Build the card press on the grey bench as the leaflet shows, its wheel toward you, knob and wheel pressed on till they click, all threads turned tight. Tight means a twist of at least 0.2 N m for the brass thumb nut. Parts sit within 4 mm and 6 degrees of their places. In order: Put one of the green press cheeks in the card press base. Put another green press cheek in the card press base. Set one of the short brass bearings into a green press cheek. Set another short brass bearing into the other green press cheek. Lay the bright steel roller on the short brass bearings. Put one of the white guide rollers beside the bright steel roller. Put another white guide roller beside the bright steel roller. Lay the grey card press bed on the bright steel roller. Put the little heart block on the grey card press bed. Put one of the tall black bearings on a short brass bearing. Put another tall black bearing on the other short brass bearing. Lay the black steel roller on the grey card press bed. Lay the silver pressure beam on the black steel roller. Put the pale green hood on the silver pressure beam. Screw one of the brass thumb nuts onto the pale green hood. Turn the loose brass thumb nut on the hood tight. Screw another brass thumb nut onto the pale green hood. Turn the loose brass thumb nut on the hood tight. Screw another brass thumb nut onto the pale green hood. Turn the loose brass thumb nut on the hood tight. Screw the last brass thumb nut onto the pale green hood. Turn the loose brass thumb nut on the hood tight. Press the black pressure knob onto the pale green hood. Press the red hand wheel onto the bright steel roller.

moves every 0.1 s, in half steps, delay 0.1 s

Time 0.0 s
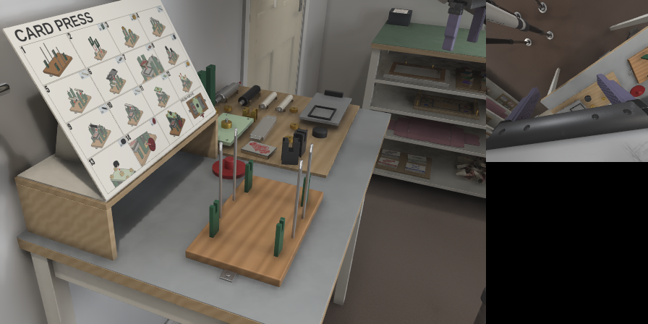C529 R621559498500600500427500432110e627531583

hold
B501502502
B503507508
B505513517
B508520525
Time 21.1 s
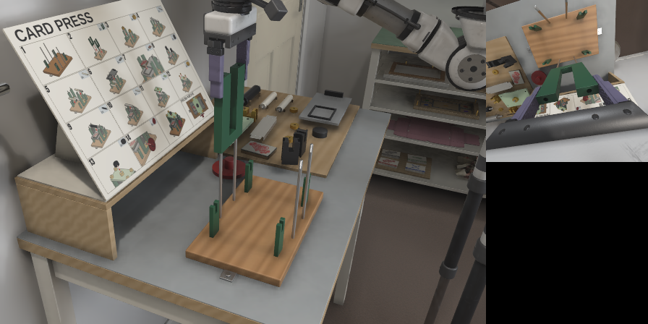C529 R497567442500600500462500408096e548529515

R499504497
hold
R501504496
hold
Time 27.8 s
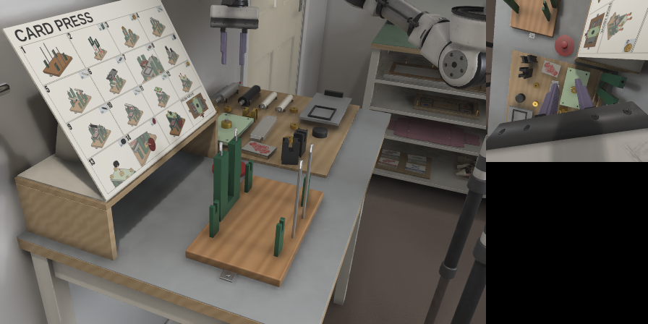C529 R492580521499596471400499500031e578540567

R407504561491538501500
R407504563491538501500
R413514557491534501500
R424532550493530502500
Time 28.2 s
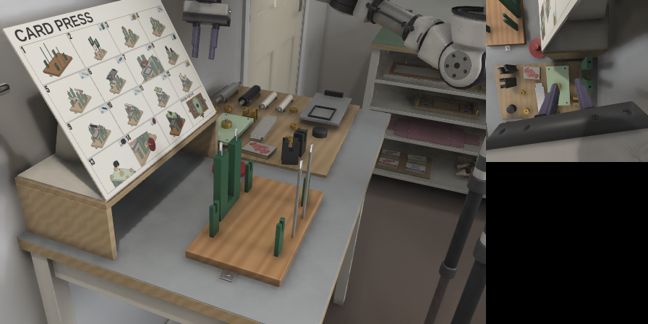C529 R474582534491594466404500526031e568544560

R443550537496522501500
R466562520497512501500
R485554507499506502500
R495530502
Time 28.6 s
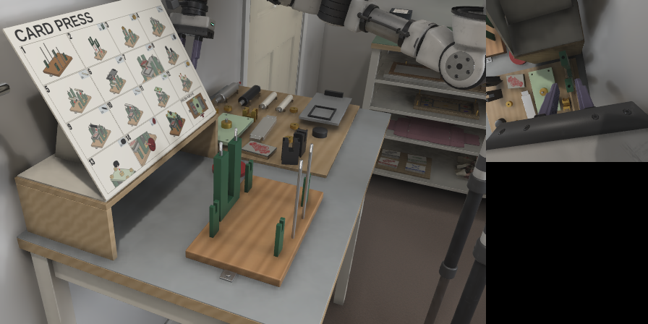C529 R466593539487593465407501537031e564551557

hold
hold
hold
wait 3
R503522499
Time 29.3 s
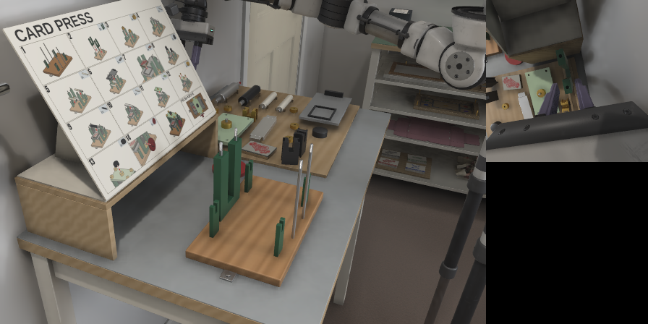C529 R465594539486593465407500537031e564551557

R504542499
R504552499501498498500
R502548501
R501540498
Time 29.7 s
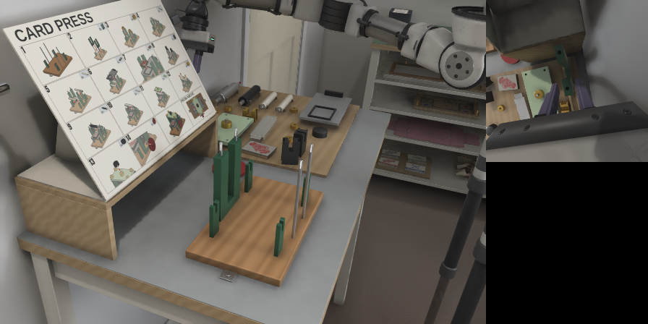C529 R466602539487593465407501536031e564556559

R500530500
R500516500
hold
hold
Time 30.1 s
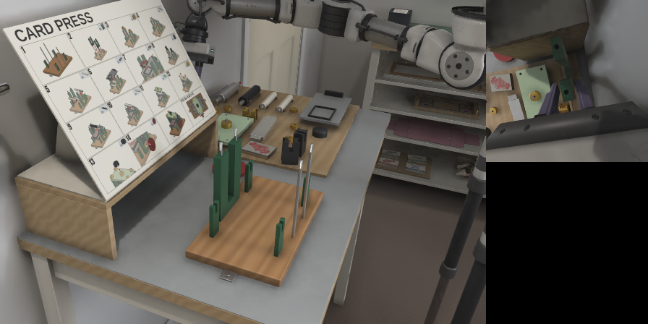C529 R466608539487593465407501536031e565558559

R500500500500500500469
hold
hold
hold
hold
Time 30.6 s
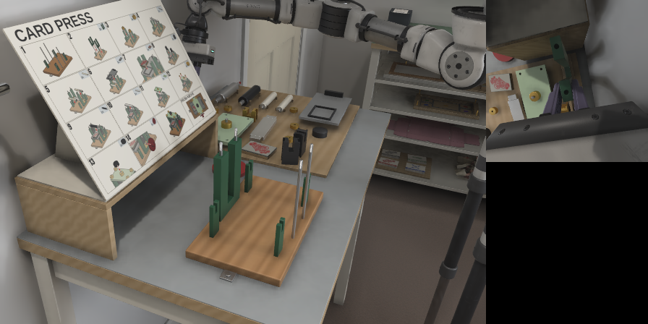C529 R466608539487593465407501536016e565558559

hold
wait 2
R500478500
R502452501
R518426504
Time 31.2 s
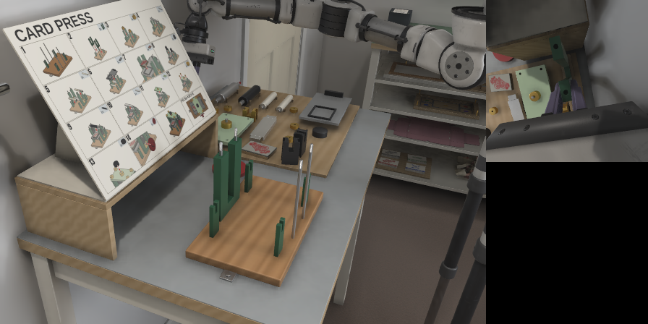C529 R466605539488593465407501536016e564556559

R539418509
R570438518e570458549
R594468522e594474566
R610486525e608484569
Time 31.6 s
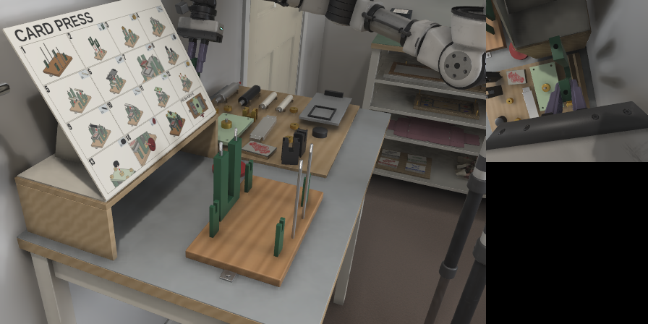C529 R476591542487593466407500536016e577548568

R612486519
R611484504
R607480484
R595476457500502500500
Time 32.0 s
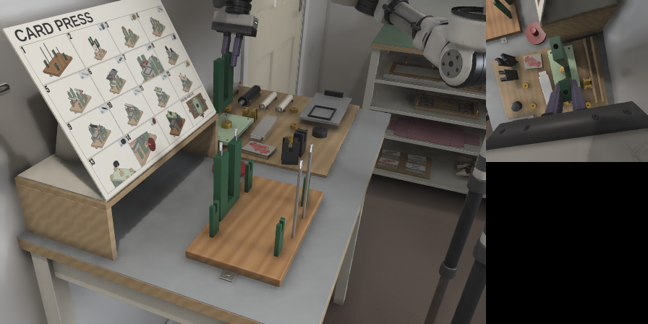C529 R499588544487593466407500536016e599545579

R578472432
R556470409
R537470398
R526470393
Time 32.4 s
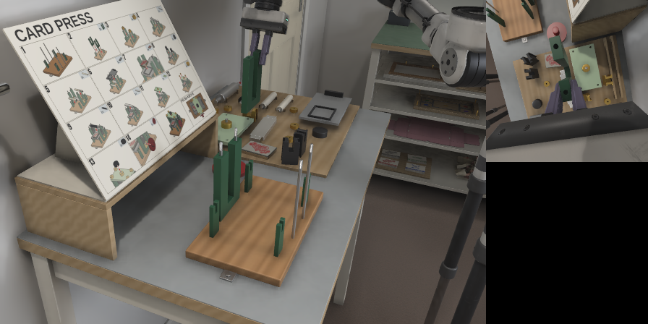C529 R514583529486593466407500537016e607539579

R522470391
R522470391498500499500
R522470391e463490485
R522470393e455498484
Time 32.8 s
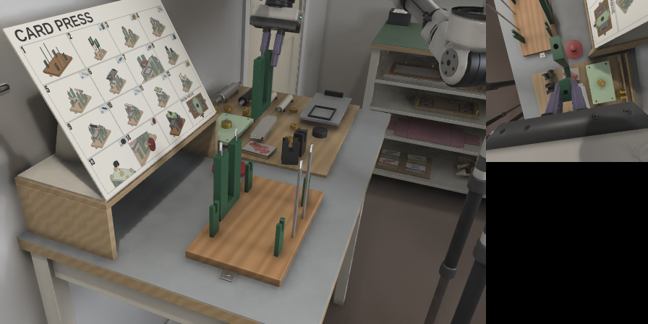C529 R519576507486593466407500538016e602534576

R522470393e445504481
R522470393e442492472
R524470394e439494469
R522468393e435492463
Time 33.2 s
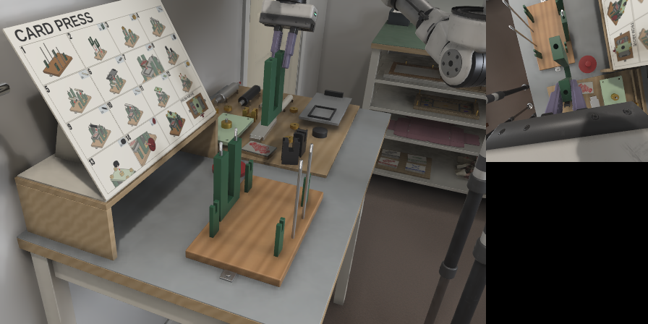C529 R524570485487593466407500538016e590533570

R522470393e428498456
R522470393e425500449
R524470394e419506441
R522470393e424496432
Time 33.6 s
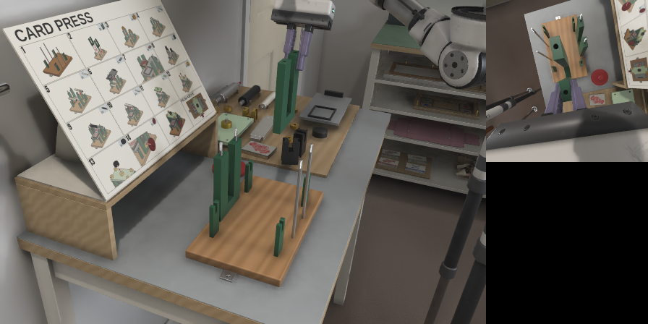C529 R529564462487593466407500538016e574532559

R522470393499502502500e427496424
R521470395e427502418
R520476405497500501500e434508420
R514502435e461506448
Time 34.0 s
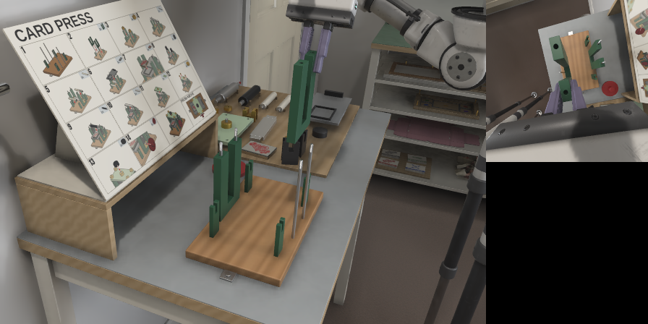C529 R533558440486593466408500538016e559532543

R507524468e482510479
R503522491
hold
hold
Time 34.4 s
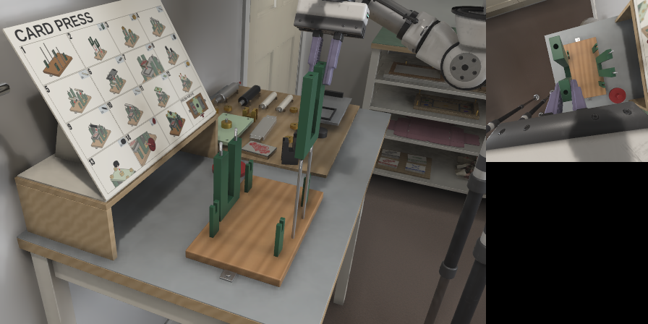C529 R535561434486593465408500538016e556533540

hold
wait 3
R500506500
R499512502
R501514503
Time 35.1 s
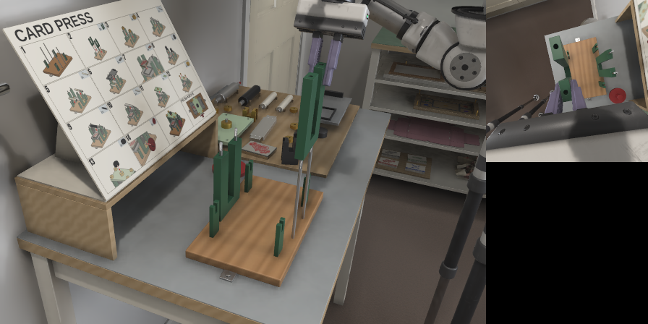C529 R535562434486593466408500538016e556534540

R502512501
R500510500
hold
R500498500
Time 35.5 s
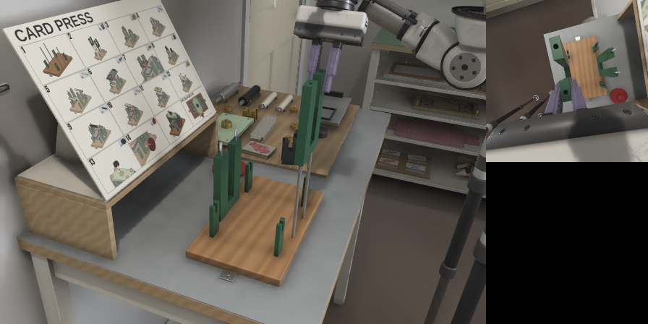C529 R535565434486593465407500538016e556535541

hold
hold
hold
R500506500
R500514500
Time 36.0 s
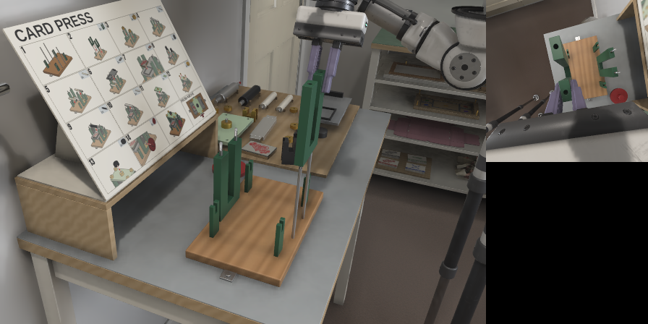C529 R535565434486593465408500538016e556535541

R500518500
R500516500
hold
R500508500501500498500
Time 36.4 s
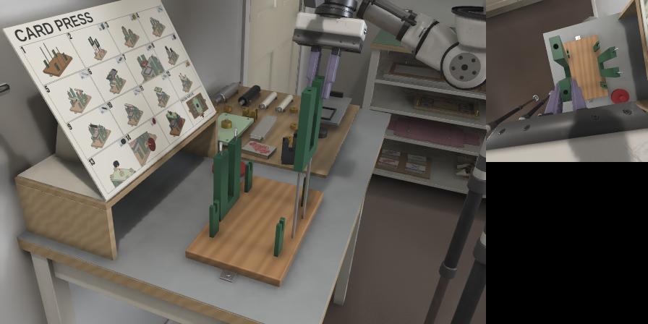C529 R535567434486592465408500538016e556536542

R500506500
hold
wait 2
R501504503
R499504504
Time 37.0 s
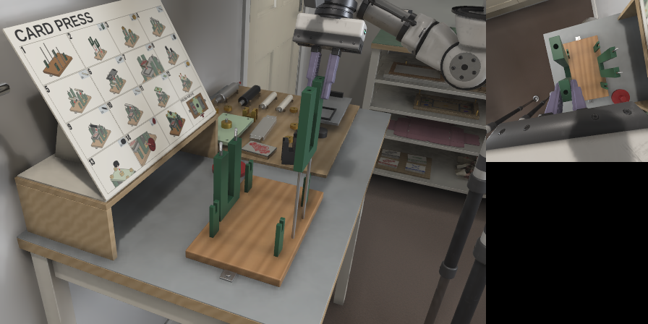C529 R535567434486592464408500538016e556537542

hold
R499504502
R500504500
R501504498
